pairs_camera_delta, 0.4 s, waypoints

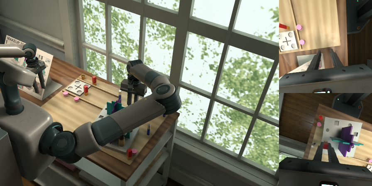R -40 88 1690, -8 82 57, -93 -27 26, 19. L -595 -25 1914, 4 80 60, -50 53 -68, 40. Base. Camera 1372, 5 -77 -64

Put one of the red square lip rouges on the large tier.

R: position x=-1 y=+2 z=+2 grip=+21 | L: position x=+0 y=+0 z=+0 rotation rx=+0.5 ry=-0.6 rz=-0.1 | base forward=+0 left=-1 turn_left=+0.0
